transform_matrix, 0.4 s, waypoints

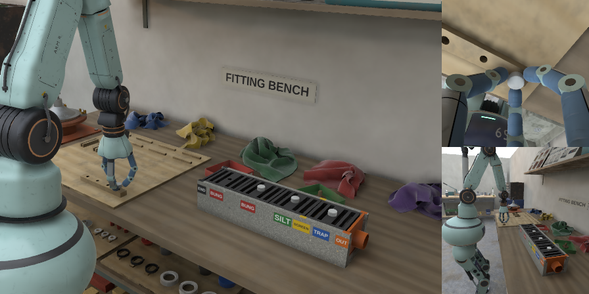R 273 56 45, 0 0 -100, -1 -100 0, 22, tips 0 -18 147, 17 10 146, -17 9 147. Base. Camera -472 -834 616, 76 54 -37, 59 -81 2
matrix: 1.000 -0.008 0.003 0.273 -0.008 -1.000 0.001 0.056 0.003 -0.001 -1.000 0.045; gripper: 0.022; thumb: 0.000 -0.018 0.147; index: 0.017 0.010 0.146; middle: -0.017 0.009 0.147
base: 0.000 0.000 0.000

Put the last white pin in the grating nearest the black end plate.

gripper: 0.002; thumb: 0.000 -0.015 0.146; index: 0.015 0.008 0.145; middle: -0.013 0.007 0.146
